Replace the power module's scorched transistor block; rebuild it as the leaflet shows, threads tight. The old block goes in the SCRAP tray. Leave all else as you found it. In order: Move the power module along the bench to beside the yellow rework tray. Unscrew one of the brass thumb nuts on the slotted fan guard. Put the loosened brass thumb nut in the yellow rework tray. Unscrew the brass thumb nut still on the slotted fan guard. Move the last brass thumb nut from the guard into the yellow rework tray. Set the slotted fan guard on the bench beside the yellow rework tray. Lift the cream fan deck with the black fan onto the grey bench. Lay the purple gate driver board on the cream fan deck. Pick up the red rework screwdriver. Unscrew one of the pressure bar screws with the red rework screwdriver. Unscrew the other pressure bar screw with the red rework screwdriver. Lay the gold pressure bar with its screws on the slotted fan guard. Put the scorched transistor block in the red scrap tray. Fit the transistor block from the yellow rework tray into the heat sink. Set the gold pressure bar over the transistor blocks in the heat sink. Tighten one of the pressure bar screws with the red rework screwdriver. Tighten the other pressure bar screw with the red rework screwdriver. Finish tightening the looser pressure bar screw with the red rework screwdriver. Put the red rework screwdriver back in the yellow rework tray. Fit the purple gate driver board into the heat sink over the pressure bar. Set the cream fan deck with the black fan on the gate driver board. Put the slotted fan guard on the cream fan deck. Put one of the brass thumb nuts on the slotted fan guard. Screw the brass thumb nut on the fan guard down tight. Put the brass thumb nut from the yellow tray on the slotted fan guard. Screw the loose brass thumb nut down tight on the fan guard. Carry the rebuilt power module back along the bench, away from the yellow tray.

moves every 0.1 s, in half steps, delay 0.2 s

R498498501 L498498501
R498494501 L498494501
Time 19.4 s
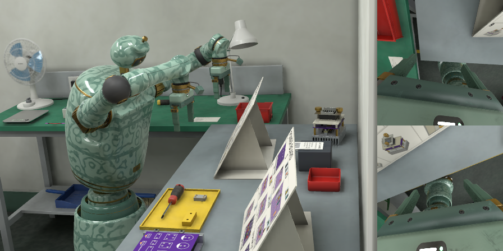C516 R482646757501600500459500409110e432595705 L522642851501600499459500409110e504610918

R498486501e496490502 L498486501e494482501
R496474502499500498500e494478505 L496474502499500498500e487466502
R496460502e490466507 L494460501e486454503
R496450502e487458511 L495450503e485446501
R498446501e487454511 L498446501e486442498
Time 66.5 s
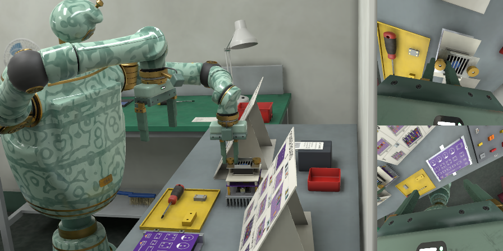C516 R474599591501600500448500415110e409548558 L519653673500600500599500490025e510597745

L500500500502384498500
L500500500502384498500
L500500500502384498500e504478498
L500500500502384498500
L500500500502384498500
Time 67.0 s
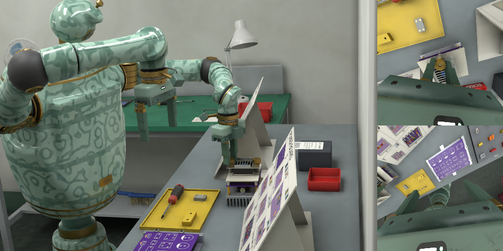C516 R474599591501600500448500415110e409548558 L519653673499600500560501580025e510593745

L500500500504384498500
L500500500504384498500
L500500502504384498500
L500500502502384498500
L500500502502384498500
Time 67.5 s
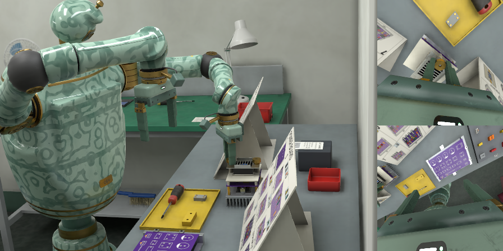C516 R474599591501600500448500415110e409549558 L519653673500600499460501592025e511588745

L500500500502384500500
L500500500502384500500
L500500500502384500500e502478494
L500500502502382498500
L500500502502384498500
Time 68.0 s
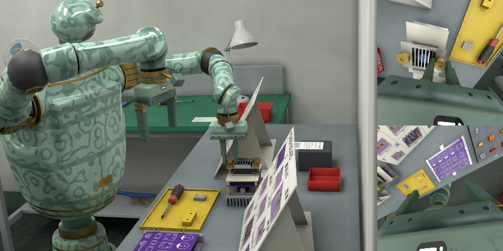C516 R474599591501600500448500415110e409549558 L519653673500600500401500511025e511585744

L498500502502384498500
L498500500500384498500
L498500500502384498500
L498500500502384498500
L498500500502384498500
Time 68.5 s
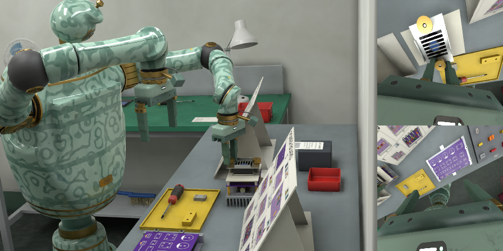C516 R474599591501600500448500415110e409548558 L519653673500600500442500419025e511580743

L498500500502384498500
L498500500502384498500e500472492
L498500500502384498500
L498500500502392500500
L498500500502430500500
